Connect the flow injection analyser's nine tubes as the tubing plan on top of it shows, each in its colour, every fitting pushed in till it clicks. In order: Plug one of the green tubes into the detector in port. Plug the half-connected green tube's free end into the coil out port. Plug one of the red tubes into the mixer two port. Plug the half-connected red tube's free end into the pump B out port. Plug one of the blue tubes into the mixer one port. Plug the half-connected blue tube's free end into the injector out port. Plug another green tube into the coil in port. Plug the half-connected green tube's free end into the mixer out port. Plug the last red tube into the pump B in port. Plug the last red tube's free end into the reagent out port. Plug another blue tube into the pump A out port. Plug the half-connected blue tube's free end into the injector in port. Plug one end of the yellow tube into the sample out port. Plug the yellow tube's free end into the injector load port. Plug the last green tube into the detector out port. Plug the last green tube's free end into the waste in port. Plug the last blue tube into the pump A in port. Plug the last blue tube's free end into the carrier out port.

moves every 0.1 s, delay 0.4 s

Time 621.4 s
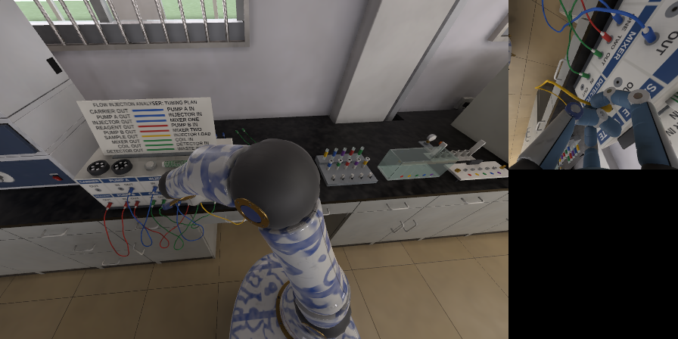C547 R453642351497587550495450586013t500528603i508500627m492500627e509541283 E495547

R491515507
R495517506
R498516504
R499512502
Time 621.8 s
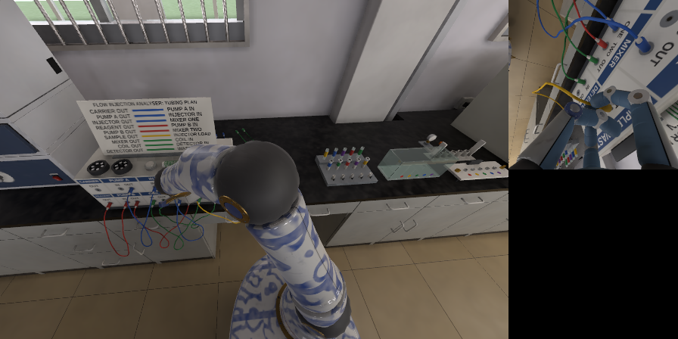C547 R448644353497588548494452587014t500528603i508500627m492500627e505543285 E495547

R500506501
R500502500
hold
hold
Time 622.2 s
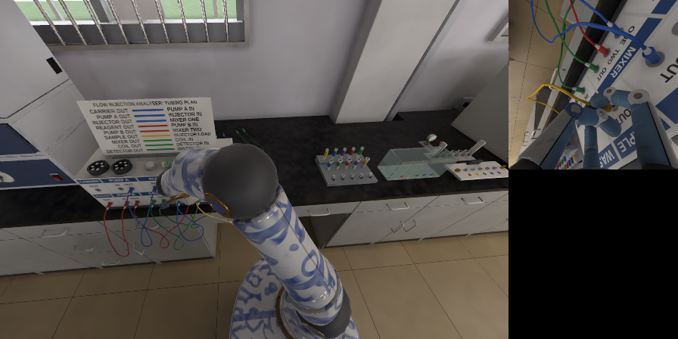C547 R445652356497588547493453588013t500528603i508500627m492500627e499547288 E495547

R500500502
R500500504
R500500505
R501500506
R502501506
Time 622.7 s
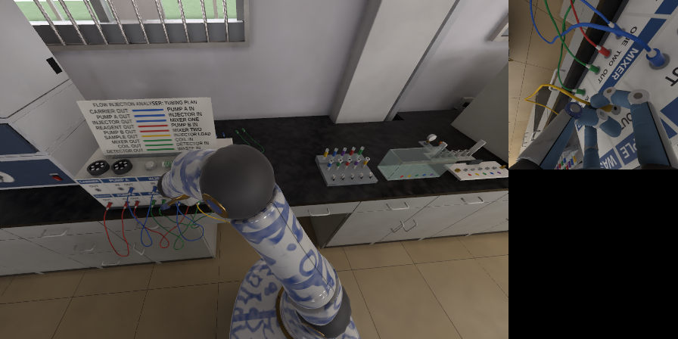C547 R445653356496588547494453588014t500528603i508500627m492500627e498547289 E495547

R502501506
R501500505
R501499504
R501498505
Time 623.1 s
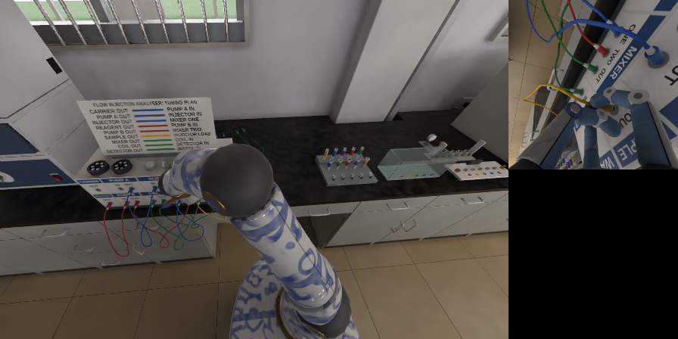C547 R445653358496588547493453588013t500528603i508500627m492500627e498548290 E495547

R501496505
R500496505
R500498506
hold
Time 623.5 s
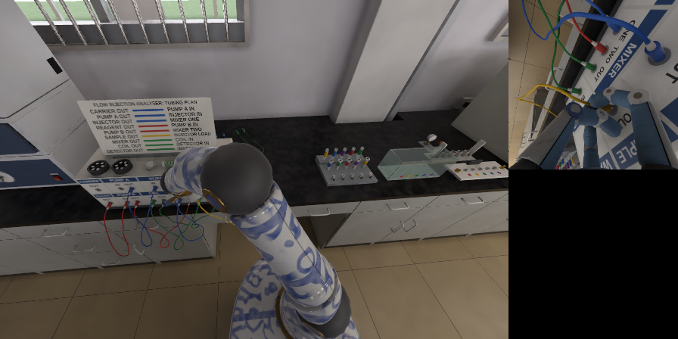C547 R446654360496588547493453588014t500528603i508499627m492499626e498548291 E495547

hold
hold
R501499507
R501499511
